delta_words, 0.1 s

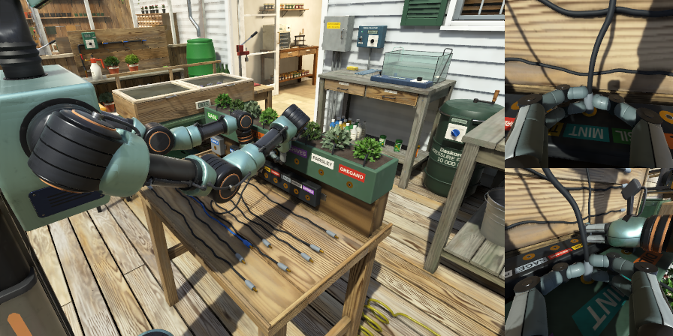R 55 456 975, -26 75 60, -51 -64 57, 5, tips 0 -13 130, 12 7 131, -12 9 132. L -9 579 1052, 18 98 2, -60 9 79, 5, tips 0 12 130, 12 -9 131, -12 -10 132. Base. Camera 629, -1 47 89, 100 3 0

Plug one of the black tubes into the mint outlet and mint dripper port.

R left 1 near 1 tipaway 0 open 7t500493500i500511499m500509498 L right 0 tipaway 0 open 7t500508500i500490500m500492499 B500500500
